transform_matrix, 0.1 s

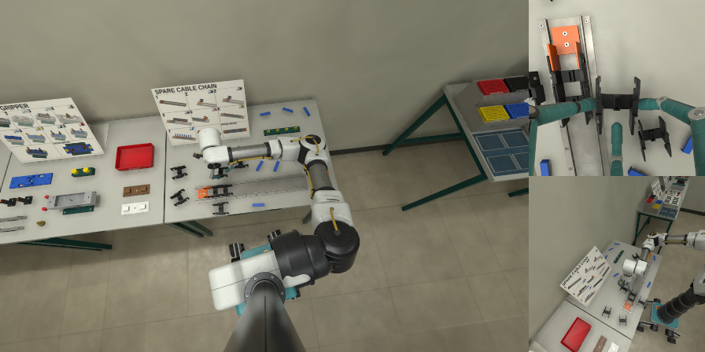R 489 51 84, 1 1 -100, 71 -71 1, 43, tips 0 -35 199, 29 19 200, -12 7 196. Base. Camera 35 -20 1095, 34 -10 -93, -28 -96 0
matrix: 0.705 0.709 0.014 0.489 0.709 -0.705 0.006 0.051 0.014 0.006 -1.000 0.084; gripper: 0.043; thumb: 0.000 -0.035 0.199; index: 0.029 0.019 0.200; middle: -0.012 0.007 0.196
base: 0.000 0.000 0.000

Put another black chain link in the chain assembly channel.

matrix: 0.638 0.770 -0.002 0.424 0.770 -0.638 0.003 0.014 0.001 -0.003 -1.000 0.078; gripper: 0.028; thumb: 0.000 -0.023 0.197; index: 0.018 0.004 0.196
